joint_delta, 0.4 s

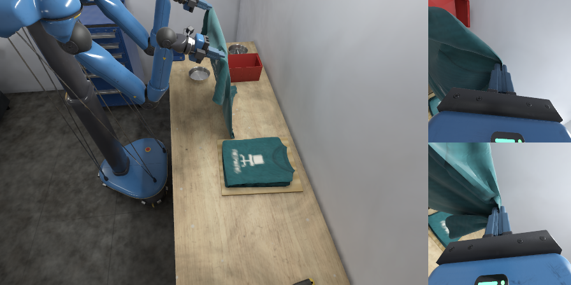R joints 2 28 137 3 -97 89, 607 -223 1410, 92 2 -39, 39 0 92, 3. L joints -6 27 137 -6 -98 -88, 602 187 1410, 92 1 -39, 39 0 92, 2. Torso joints 842. Base. Camera 464 -1059 1991, 9 58 -81, 99 -12 3

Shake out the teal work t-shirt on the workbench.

R508602467506478504499 L499601467496481490498 B500500500
